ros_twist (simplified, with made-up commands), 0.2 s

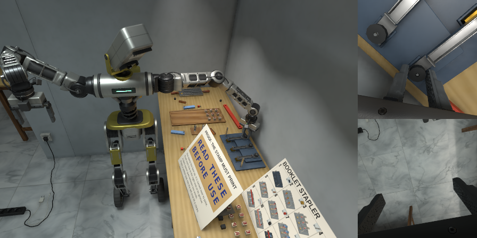R 317 -340 421, 0 0 -100, 0 100 0, 110. L 139 732 56, 0 0 -100, -81 -58 0, 29. Base. Camera 1096 109 1009, -77 14 -63, 15 99 4

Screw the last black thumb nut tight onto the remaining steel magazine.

right_twist: {linear: {x: 0.000, y: 0.000, z: 0.000}, angular: {x: 0.00, y: 0.00, z: 0.00}}
right_gripper: {position: 0.110}
left_twist: {linear: {x: -0.001, y: 0.002, z: -0.006}, angular: {x: 0.00, y: 0.01, z: 0.17}}
left_gripper: {position: 0.024}
cmd_vel: {linear: {x: 0.000, y: 0.000}, angular: {z: 0.00}}
